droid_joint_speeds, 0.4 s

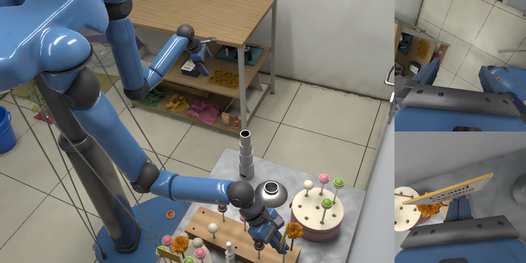R joints 17 13 92 -8 -70 -167, 612 -411 172, 52 -30 -80, -49 -87 0, 5. L joints 53 -8 121 6 -91 121, 323 499 163, 30 23 -93, -8 -96 -27, 94. Torso joints 803. Base. Camera 537 -994 1290, -14 68 -72, 99 9 -11

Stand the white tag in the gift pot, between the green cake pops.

[-0.11, 0.30, 0.16, -0.12, -0.48, 0.17, 0.94, -0.01, 0.00, 0.00, 0.00, 0.00, 0.01, 0.00, 0.000, 0.000, 0.000, 0.000]
